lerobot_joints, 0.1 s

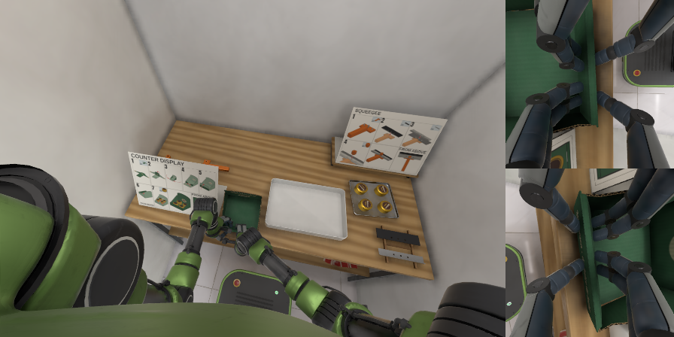R joints -57 -3 76 12 -62 41, 340 133 29, 59 32 -74, 78 -1 62, 13, tips 0 -16 144, 12 14 145, -12 15 145. L joints 7 -14 89 8 -100 -22, 340 188 28, 26 -32 -91, -94 11 -31, 15, tips 0 15 143, 12 -17 146, -12 -17 146. Torso joints 830. Base. Head 12 58. Camera 99 15 1002, 52 11 -85, 21 -98 0
{"right_j1.pos": -57.0, "right_j2.pos": -2.9, "right_j3.pos": 75.6, "right_j4.pos": 11.7, "right_j5.pos": -62.4, "right_j6.pos": 40.8, "right_grip.pos": 10, "right_thumb_x.pos": 0.0, "right_thumb_y.pos": -15.6, "right_thumb_z.pos": 144.2, "right_index_x.pos": 11.5, "right_index_y.pos": 13.8, "right_index_z.pos": 145.2, "right_middle_x.pos": -11.5, "right_middle_y.pos": 15.2, "right_middle_z.pos": 144.9, "left_j1.pos": 6.6, "left_j2.pos": -13.7, "left_j3.pos": 88.6, "left_j4.pos": 7.5, "left_j5.pos": -100.0, "left_j6.pos": -21.7, "left_grip.pos": 12, "left_thumb_x.pos": 0.0, "left_thumb_y.pos": 14.8, "left_thumb_z.pos": 143.0, "left_index_x.pos": 11.5, "left_index_y.pos": -16.7, "left_index_z.pos": 145.5, "left_middle_x.pos": -11.5, "left_middle_y.pos": -17.4, "left_middle_z.pos": 146.0, "t1.pos": 830.3, "forward.pos": 0.0, "left.pos": 0.0, "turn_left.pos": 0.0, "pan.pos": 11.9, "tilt.pos": 57.9}

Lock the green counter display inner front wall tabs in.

{"right_j1.pos": -57.1, "right_j2.pos": -2.9, "right_j3.pos": 75.6, "right_j4.pos": 11.5, "right_j5.pos": -62.3, "right_j6.pos": 40.8, "right_grip.pos": 12, "right_thumb_x.pos": 0.0, "right_thumb_y.pos": -17.1, "right_thumb_z.pos": 144.2, "right_index_x.pos": 11.5, "right_index_y.pos": 15.9, "right_index_z.pos": 145.3, "right_middle_x.pos": -11.5, "right_middle_y.pos": 17.2, "right_middle_z.pos": 145.0, "left_j1.pos": 6.5, "left_j2.pos": -13.6, "left_j3.pos": 88.6, "left_j4.pos": 7.4, "left_j5.pos": -100.1, "left_j6.pos": -21.6, "left_grip.pos": 0, "left_thumb_x.pos": 0.0, "left_thumb_y.pos": -4.0, "left_thumb_z.pos": 133.9, "left_index_x.pos": 11.5, "left_index_y.pos": 0.2, "left_index_z.pos": 138.5, "left_middle_x.pos": -11.5, "left_middle_y.pos": 0.1, "left_middle_z.pos": 139.0, "t1.pos": 830.3, "forward.pos": -0.1, "left.pos": 0.0, "turn_left.pos": 0.0, "pan.pos": 11.8, "tilt.pos": 57.9}
